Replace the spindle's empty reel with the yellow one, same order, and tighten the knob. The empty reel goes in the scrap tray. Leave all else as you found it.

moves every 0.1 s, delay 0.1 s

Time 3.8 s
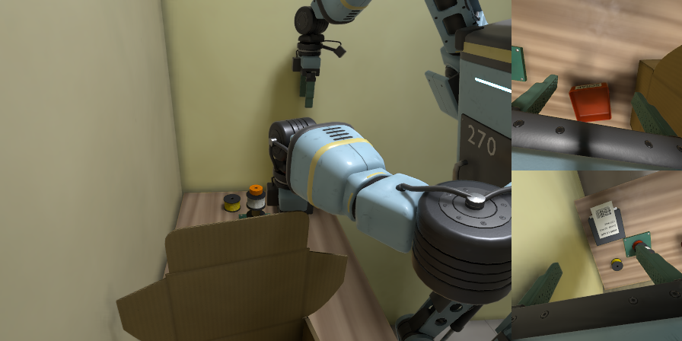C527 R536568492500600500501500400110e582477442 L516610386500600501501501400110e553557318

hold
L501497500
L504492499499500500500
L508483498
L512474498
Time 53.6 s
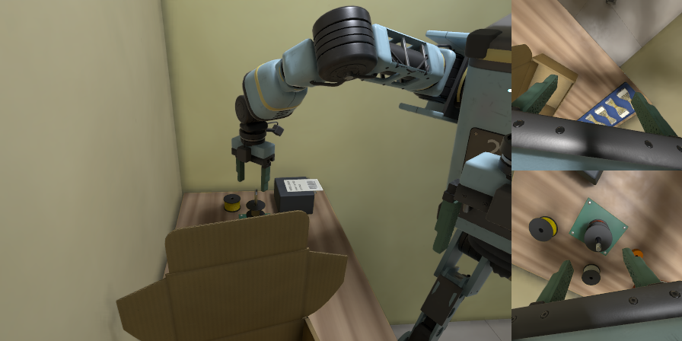C527 R499617450500600500577500436074e536519398 L567571321500600500559500419110e626531274

R501538501
R500535500
R500526500e494516506
R500516500
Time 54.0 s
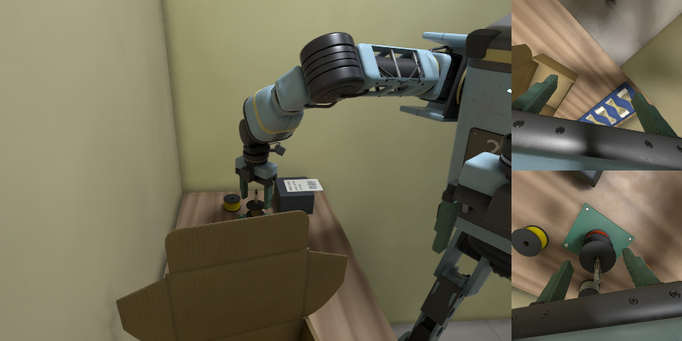C527 R500633451500600500577500436074e532530400 L567571321500600500559500419110e626531274

R500507500
R500502500
hold
R500500500500500500460
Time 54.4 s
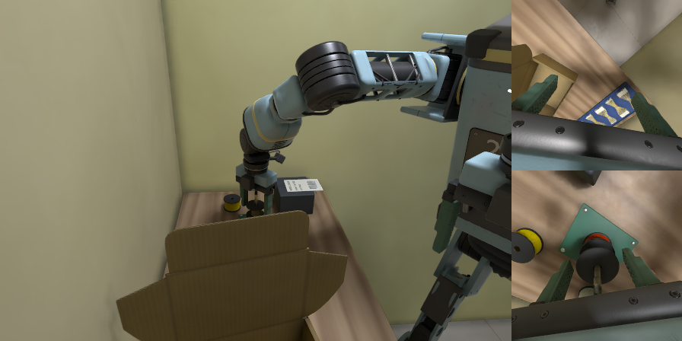C527 R500637451500600500577500436074e531532401 L567571321500600500559500419110e626531274

R500500500500500500460
R500500500500500500460
R500500500500500500460
R499500500500500500490
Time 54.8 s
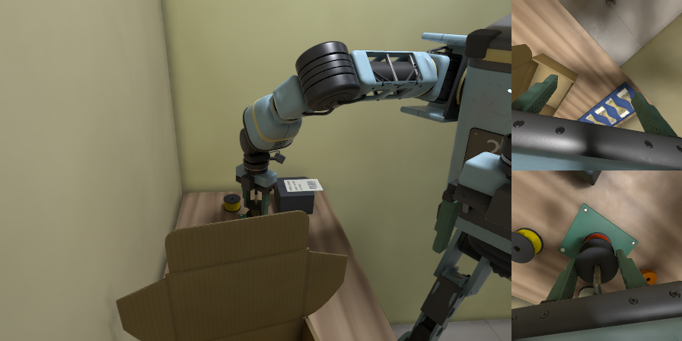C527 R500637451500600500577500436055e531532401 L567571321500600500559500419110e626531274

R499500500500500500490
R500500500500500500490
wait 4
R499491500
R499480500
R499468500
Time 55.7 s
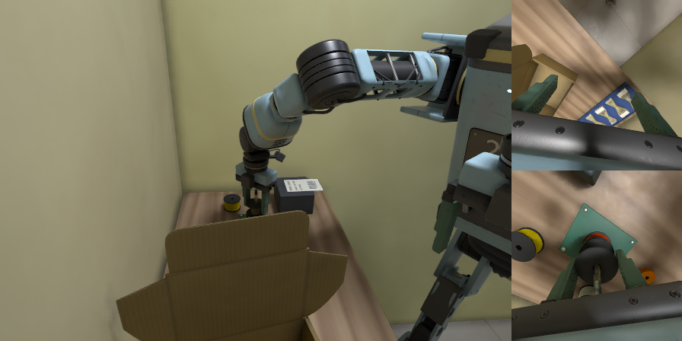C527 R500636451501600500577500437055e532532401 L567572321500600500559500419110e626532274

R500460500
R500457500e511470495
R499458499
R498466495
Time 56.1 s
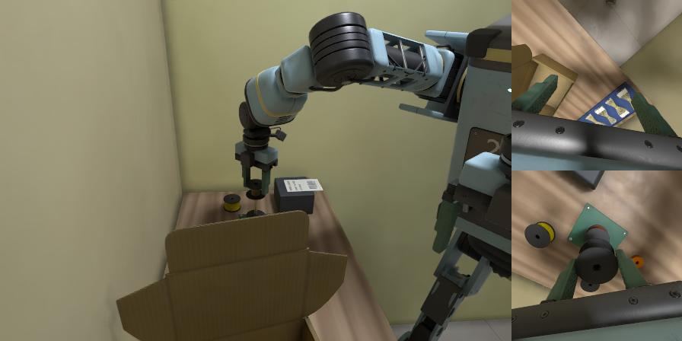C527 R500617451500600500577500436055e535521398 L567571321500600500559500419110e626531274

R497476488500498500500
R493484475500496500500
R490490463500495500500
R488496453500494500500
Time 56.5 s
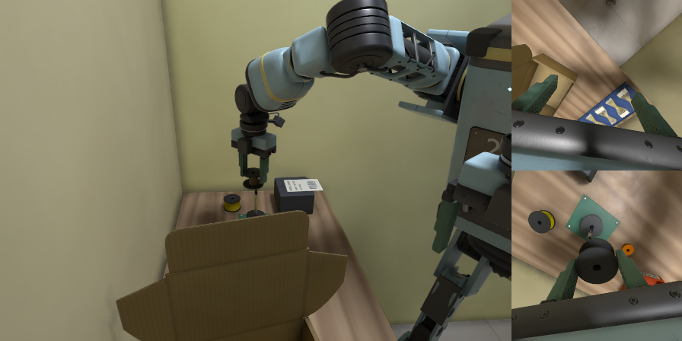C527 R498608443500600500580500439055e541515393 L567571321500600500559500419110e626531274

R487499449500493500500e517504479
R485501447499493500500e515504482
R485501448499493500500e514506484
R486501448500493500500e513508485
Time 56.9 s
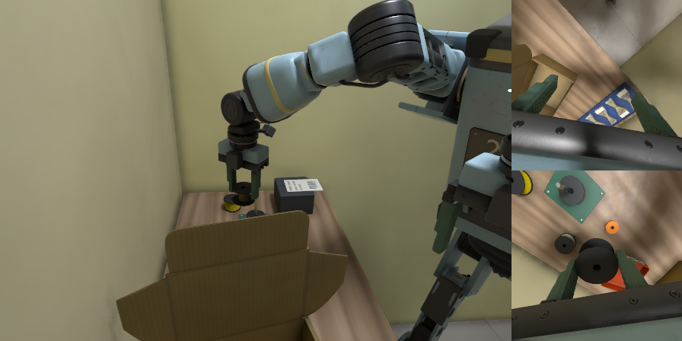C527 R493607424500600500585500447055e548516384 L567572321500600500559500419110e626532274

R486504448500493501500e509506490
R487513450499492500500e504511493
R487519454499492500500e500518495
R489531462500492500500e497526496
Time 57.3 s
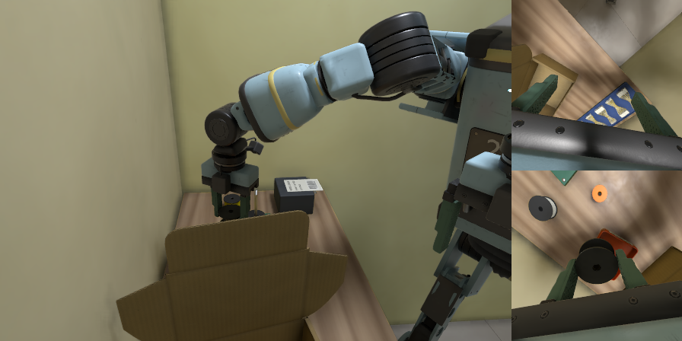C527 R486611399500600500591500458055e552520379 L567571321500600500559500419110e626531274

R491538470500492501500e494529499
R495543480499493501500e492530502
R497541489499494501500e492527504
R498532496500496500500
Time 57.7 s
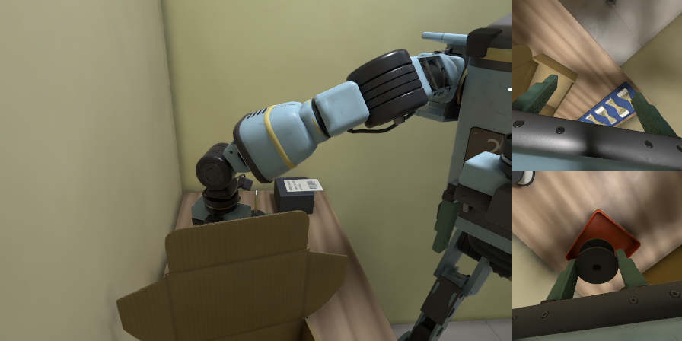C527 R483627387500600500595500468055e550533379 L567571321500600500559500419110e626531274

R499520499500498500500
R499508500
hold
hold
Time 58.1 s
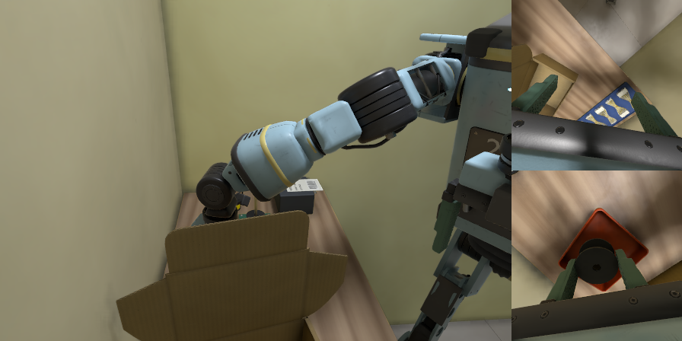C527 R483635386500600500596500471055e548539380 L567571321500600500559500419110e626531274

R500500500
R500502500
R501507499
R502514497
R502523497
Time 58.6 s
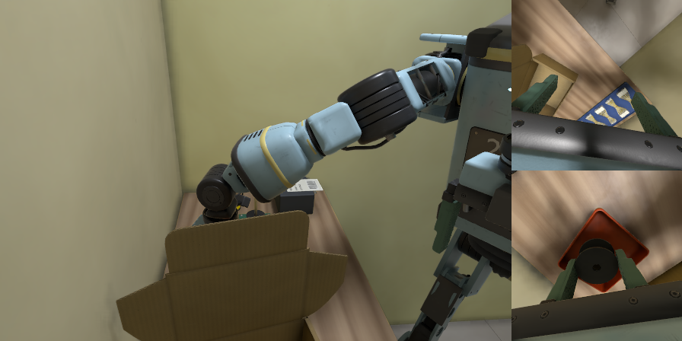C527 R483636386500600500596500471055e548540380 L567571321500600500559500419110e626531274

R502527498500499500500
R501522500
R500514500500500500511
R500506499
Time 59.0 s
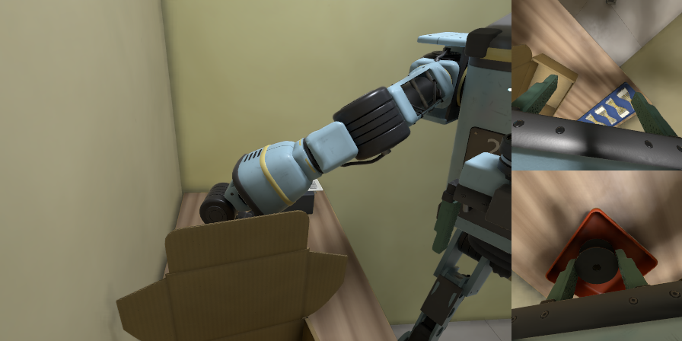C527 R484646385500600500596500472055e547548381 L567572321500600500559500419110e626531274

hold
hold
R500500500
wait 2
R500492500
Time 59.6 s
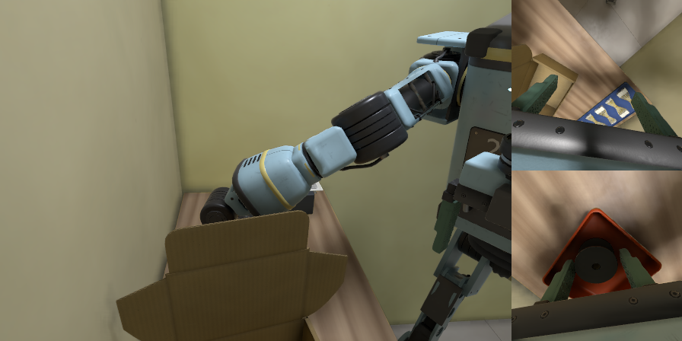C527 R483648385500600500596500471066e547549382 L567571321500600500559500419110e626531274

R500484500e501485497
R499478503500502500500
R499476508500504500510
R498477520500507500500
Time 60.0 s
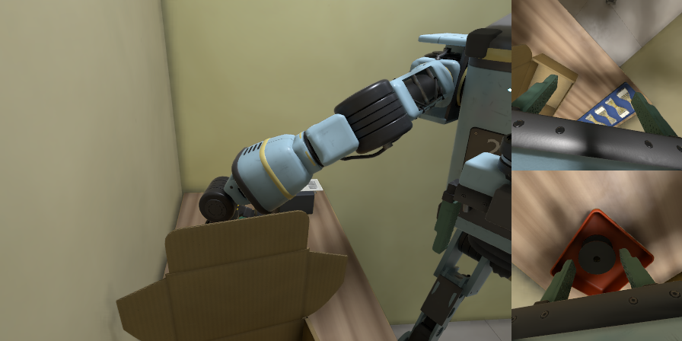C527 R483641386500600500595500469066e547544381 L567572321500600500559500419110e626531274

R497482534500510500500
R495489546500511500500e487487513
R494493553500512500500e483490518
R495497556500512500500e481494521
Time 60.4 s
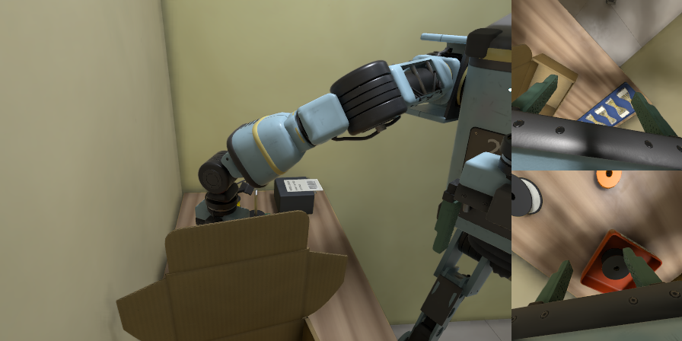C527 R482634402500600500590500456076e545537383 L567571321500600500559500419110e626531274

R495499556500511500500e480497523
R495499556500511500500e480499526
R494499556501511500500e481501528
R495498556501511500500e481502529
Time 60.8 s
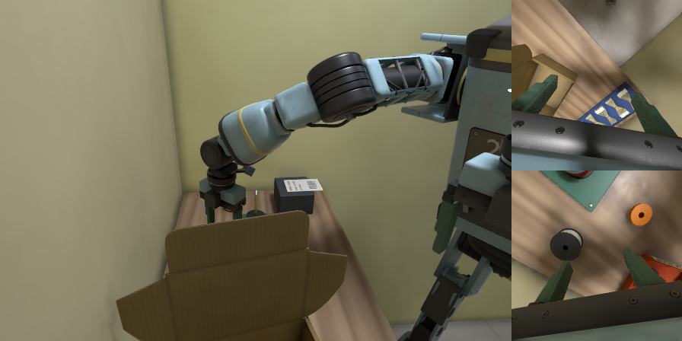C527 R479633426500600499581500441076e536536393 L567571321500600500559500419110e626531274

R497500556500511499500e481504531
R498500555500511500500e483503532
R499498555500511501500e485502533
R503499556500511500500e487503534
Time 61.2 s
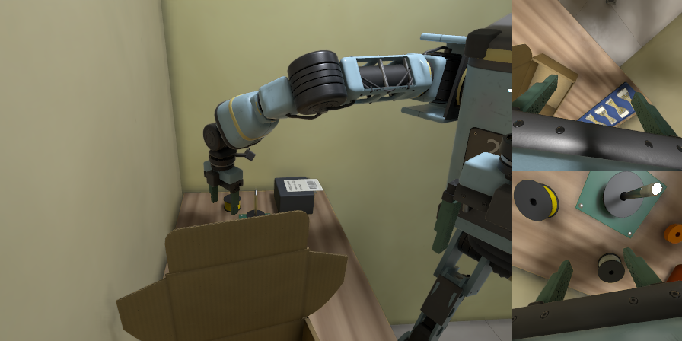C527 R478633448500600500571500430076e528536407 L567571321500600500559500419110e626531274

R506502555500510500500e488505534
R506504549500509500500e490506532
R506509541500508500500e493509528
R503511526501506500500e496510520
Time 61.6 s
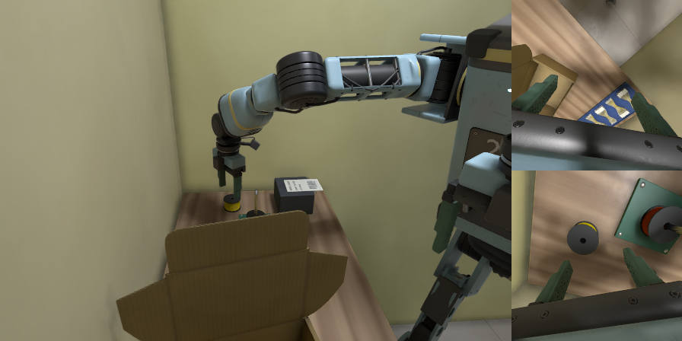C527 R480634471500600499560500420076e523539422 L567572321500600500559500419110e626531274

R501512513e498509511
R501508504e499507504
hold
hold
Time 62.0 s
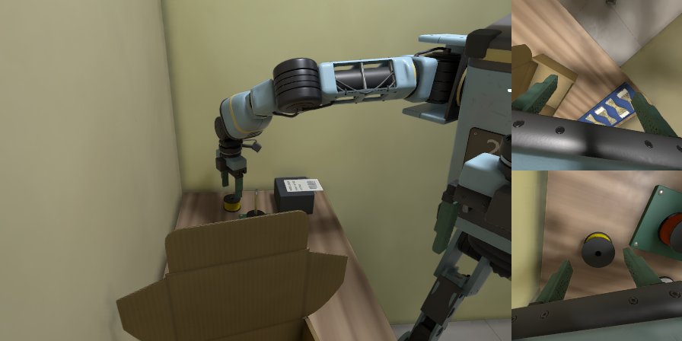C527 R481638479500600500555500417076e522543428 L567572321500600500559500419110e626532274

R500500500
R500501500
R499506499
R499512498
R500520499
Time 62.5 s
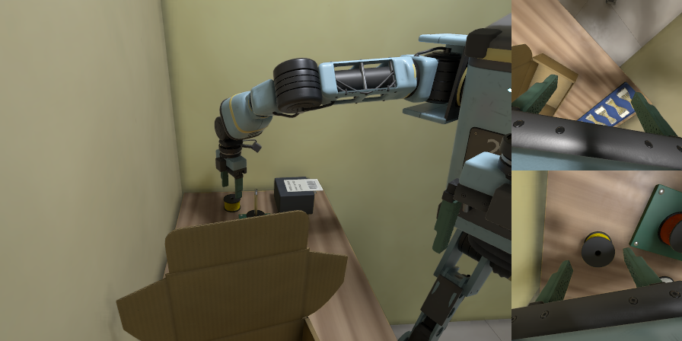C527 R481639478500600500555500417076e522543428 L567571321500600500559500419110e626531274

R500524499
R500520500
R500512500
R500506500
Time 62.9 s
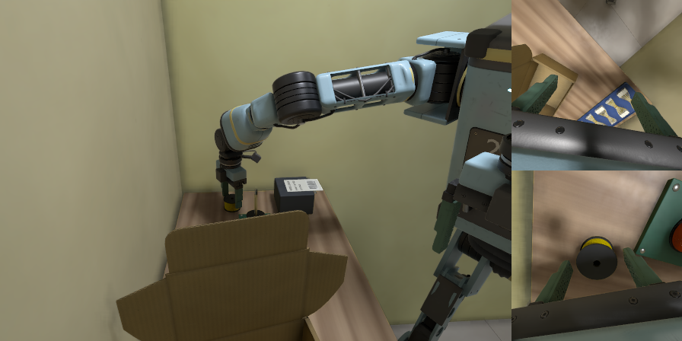C527 R481648478500600500555500417076e522550429 L567571321500600500559500419110e626531274

hold
hold
R500499499500500500460
R500500499500500500460
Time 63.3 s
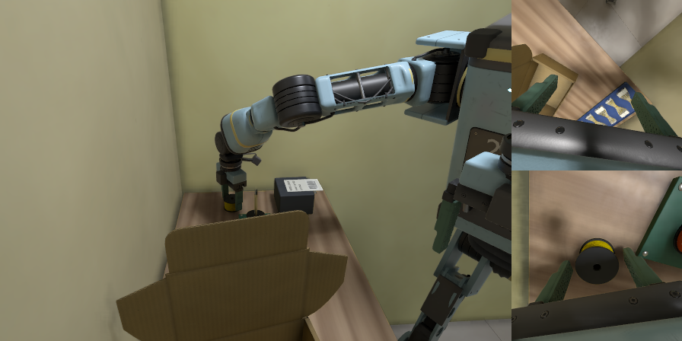C527 R481649478500600500555500417076e522551430 L567571321500600500559500419110e626531274

R500500500500500500460
R500500501500500500460
R500500501500500500490
R500500500500500500490
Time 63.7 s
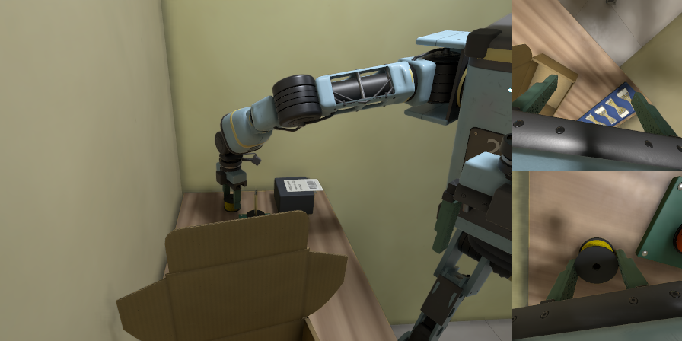C527 R481649478500600500555500417055e522551429 L567571321500600500559500419110e626531274

R500500500500500500490
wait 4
R500493500
R500484499
R500471499500496500500e499476495
R501460498500491500500e499468493
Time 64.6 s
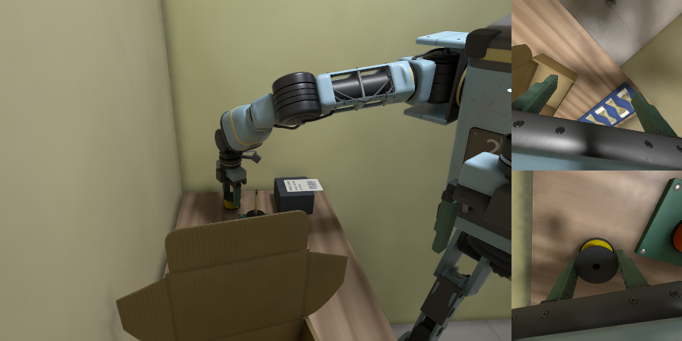C527 R481646478500600500555500417055e522549428 L567571321500600500559500419110e626531274

R502452497500488500500e501463489
R505449494500486500500e504462486
R508448489500484500500e507460483
R510452484500484499500e511462480
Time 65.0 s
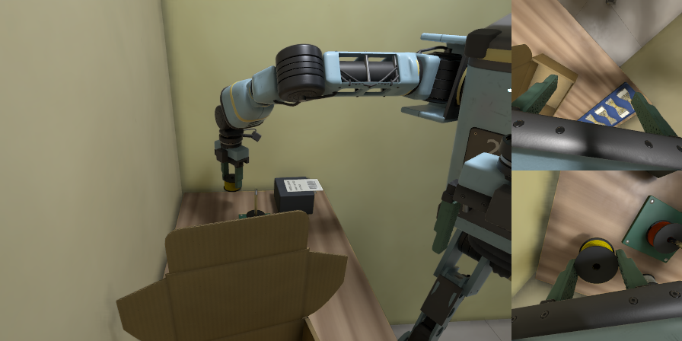C527 R482627477500600500568500427055e523533424 L567572321500600500559500419110e626531274

R515464479500485499500
R517473475500486500500
R522486470500487500500
R524495465500488499500
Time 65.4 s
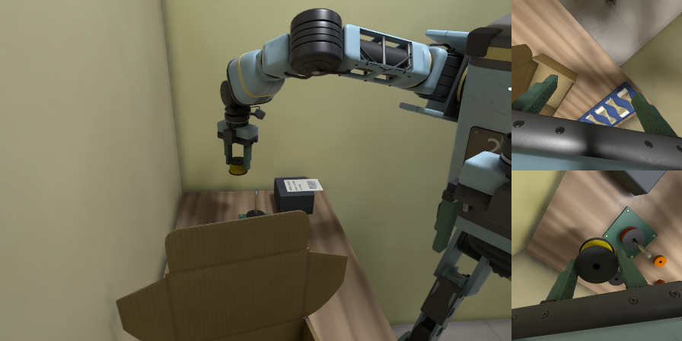C527 R488610468500600500583500445055e528519414 L567571321500600500559500419110e626531274

R524502464500490499500e518488471
R522505468500491500500e516490477
R515508479500493500500
R508509489
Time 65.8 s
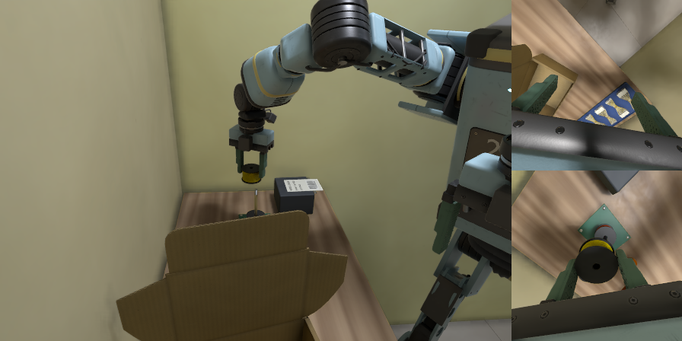C527 R498610453500600500591500459055e536513401 L567572321500600500559500419110e626532274

R503507496
hold
hold
hold
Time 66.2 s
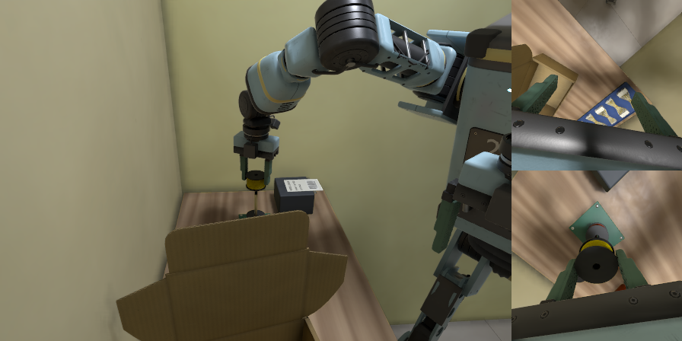C527 R500613450500600500592500462055e537514399 L567571321500600500559500419110e626531274

R500504500
R500508501
R500512501
R500516500
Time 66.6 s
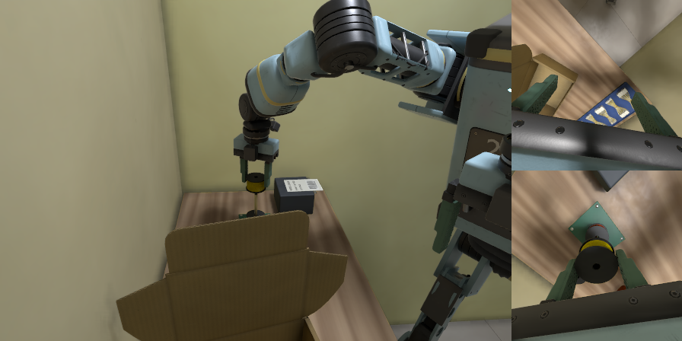C527 R500615450500600500592500462055e536515399 L567571321500600500559500419110e626531274

R500525500500499500500
R500533500
R500536500e490522508
R500533500
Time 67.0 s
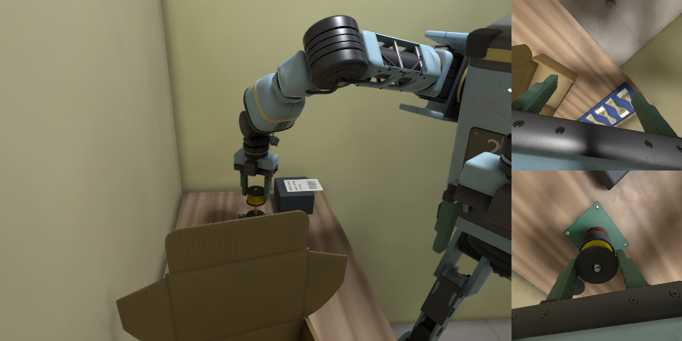C527 R500628450500600500593500462055e533522401 L567571321500600500559500419110e626531274

R500523501
R500514501e498516499
R500506501
hold
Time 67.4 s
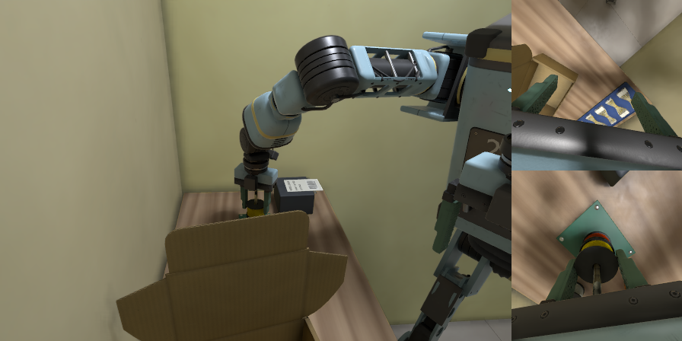C527 R500637450500600500593500462055e531530402 L567571321500600500559500419110e626531274

hold
hold
R499500501500500500516
hold
R500500500
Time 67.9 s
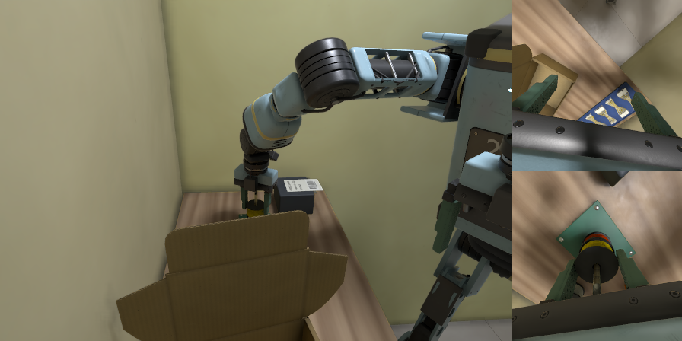C527 R500637451500600500593500462063e531531402 L567571321500600500559500419110e626531274

hold
R500498499
R500493499
R500485499
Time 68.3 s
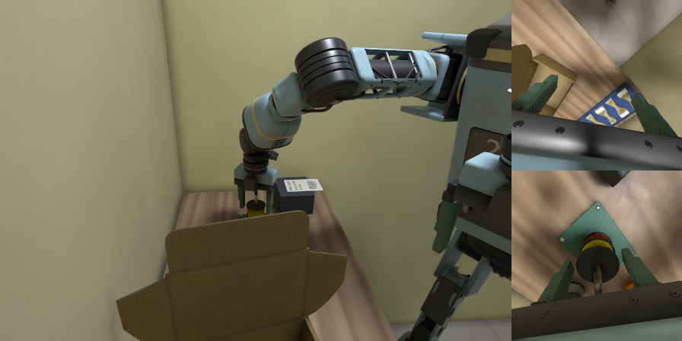C527 R500637451500600500593500462071e531531402 L567571321500600500559500419110e626531274

R500475500
R500467500
R501464500
R500464500500500500505e509476496
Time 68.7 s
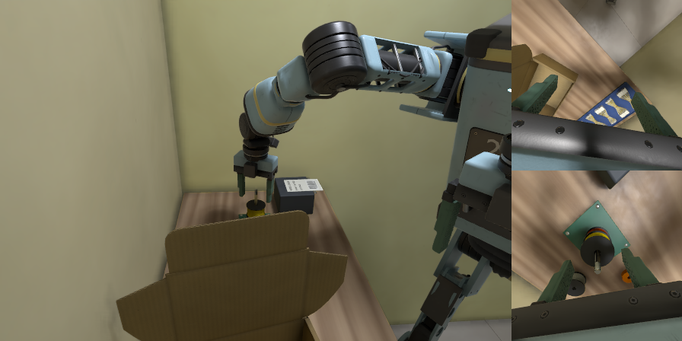C527 R500627450500600500593500462071e533525400 L567571321500600500559500419110e626531274

R496470498e508481497
R489477494e506489497
R479486489e502498497
R469491484e499506498
